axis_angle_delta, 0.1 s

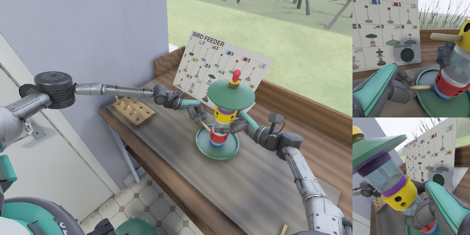R 583 0 1074, -48 78 -39, 85 52 0, 42, tips 15 15 124, 25 70 125, 7 74 124, -11 44 55, -22 42 51. L 609 84 989, -1 -64 -77, -100 1 0, 0, tips 15 -37 125, 16 -57 126, 6 -44 66, -10 -41 59, -21 -40 54. Base. Camera 200 -159 1538, 48 47 -74, 69 -73 -1

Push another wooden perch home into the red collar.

right position: 0.1 0.1 0.0; rotation: 0.81 0.30 -0.50 0.2; gripper: 2.7; thumb: 0.3 4.8 -1.7; index: -0.3 -2.1 -0.8; middle: -0.1 -2.2 -0.9; ring: 0.0 -0.1 0.0; little: 0.1 -0.1 0.1
left position: 0.1 0.1 0.9; rotation: 1.00 0.07 0.00 0.5; gripper: 0.0; thumb: 0.1 -0.7 -0.2; index: 0.1 0.6 -0.2; middle: 0.0 0.0 0.0; ring: 0.0 0.0 0.0; little: 0.0 0.1 0.1
base: 0.0 0.0 0.0
